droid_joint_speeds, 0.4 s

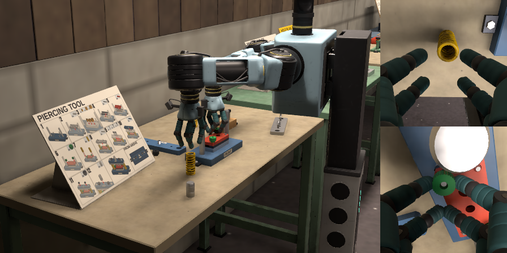R joints 75 40 -90 118 -105 87 107, 381 -98 81, -1 0 -100, -88 48 1, 19, tips 18 -17 130, 19 18 131, -19 6 127, -19 -6 127. L joints 99 52 -109 127 -92 77 -25, 366 158 119, -1 0 -100, -16 -99 0, 33, tips 19 25 131, 19 -25 131, -19 -25 131, -19 25 131. Torso joints 739. Base. Camera -237 1608 665, 37 -88 -30, -92 -38 -1

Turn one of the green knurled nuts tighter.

[-0.06, 0.08, 0.07, 0.00, -0.03, 0.01, 1.44, 0.97, 0.000, -0.009, 0.007, 0.000, 0.013, 0.006, 0.000, 0.012, 0.007, 0.000, -0.013, 0.007, 0.00, 0.00, 0.00, 0.00, 0.00, 0.00, 0.00, 0.70, 0.000, 0.000, 0.000, 0.000, 0.000, 0.000, 0.000, 0.000, 0.000, 0.000, 0.000, 0.000, -0.001, 0.000, 0.000, 0.000]
